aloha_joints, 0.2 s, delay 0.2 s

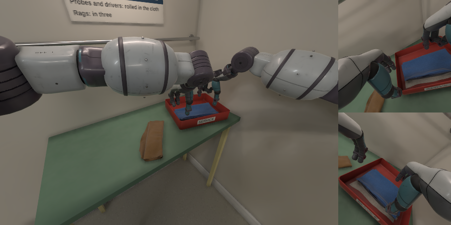R joints 123 71 -77 100 82 -60 15, 803 -408 128, 5 5 -100, 96 28 6, 61, tips 21 3 153, 22 113 155, 8 54 93. L joints 139 5 -95 95 61 -89 107, 752 -239 128, 9 -10 -99, -97 -24 -6, 69, tips 21 -14 153, 30 -103 155, 6 -103 155. Torso joints 268. Base. Head -17 33. Camera 267 -26 437, 80 -25 -54, -29 -96 0
[2.424, 0.084, -1.666, 1.654, 1.063, -1.552, 1.871, 0.58, 0.021, -0.014, 0.153, 0.030, -0.103, 0.155, 0.006, -0.103, 0.155, 2.140, 1.239, -1.341, 1.752, 1.435, -1.044, 0.268, 0.51, 0.021, 0.003, 0.153, 0.022, 0.113, 0.155, 0.008, 0.054, 0.093, 0.268, 0.000, 0.000, 0.000, -0.297, 0.576]

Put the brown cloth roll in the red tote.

[2.432, 0.104, -1.651, 1.737, 1.126, -1.732, 2.062, 0.75, 0.021, -0.003, 0.153, 0.030, -0.113, 0.155, 0.006, -0.113, 0.155, 2.129, 1.151, -1.309, 1.692, 1.573, -1.072, 0.031, 0.50, 0.021, 0.003, 0.153, 0.022, 0.114, 0.154, 0.008, 0.054, 0.093, 0.270, 0.000, 0.000, 0.000, -0.297, 0.575]
